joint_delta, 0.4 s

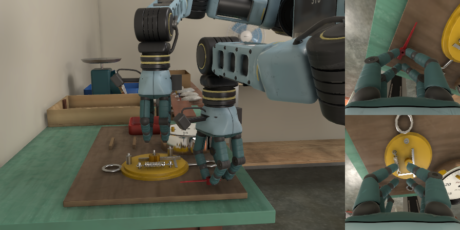R joints 102 7 -109 85 -76 74 -8, 453 34 94, 1 0 -100, -14 -99 0, 16, tips 19 -16 131, 19 16 131, -19 16 131, -19 -16 131. L joints 64 49 -81 129 -110 92 14, 342 131 36, 0 0 -100, 42 -91 1, 8, tips 19 12 130, 19 -12 130, -19 -7 131, -19 4 131. Torso joints 652. Base. Camera 472 781 290, -7 -98 -21, -100 7 -2

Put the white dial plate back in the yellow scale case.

R577681433725495452905499t500500501i500500501m500500501r500500501 L500500500500500500500492t500492497i500512494m500512494r500487493 B500500500
